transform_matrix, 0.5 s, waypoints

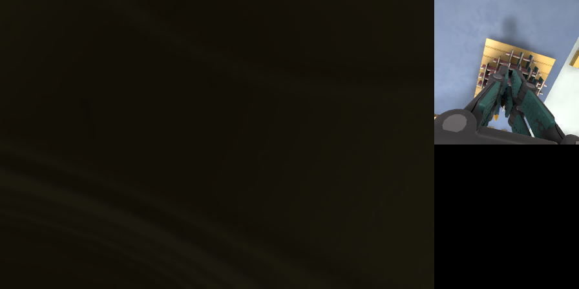R 767 -65 954, -1 0 -100, 85 -53 -1, 7. Camera 232 -288 1229, 83 18 -53, 25 -97 6
matrix: 0.534 0.846 -0.010 0.767 0.846 -0.534 -0.001 -0.065 -0.006 -0.008 -1.000 0.954; gripper: 0.007

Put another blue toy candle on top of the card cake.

matrix: 0.526 0.850 -0.010 0.767 0.850 -0.526 -0.001 -0.065 -0.006 -0.008 -1.000 0.939; gripper: 0.000
